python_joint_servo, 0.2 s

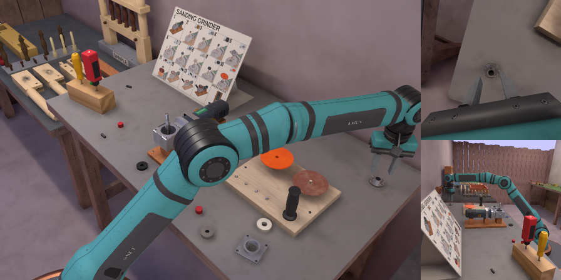R joints -9 37 58 0 85 -60, 995 146 57, 0 0 -100, -93 37 0, 40. Base. Camera 341 -538 810, 16 76 -63, 98 -20 0
arm.servo_j([-0.155, 0.648, 1.011, 0.002, 1.483, -1.039])
arm.gripper.move(0.040)
base.move(0.000, 0.000, 0.000)

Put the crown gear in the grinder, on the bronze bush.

arm.servo_j([-0.157, 0.648, 1.047, 0.002, 1.447, -1.038])
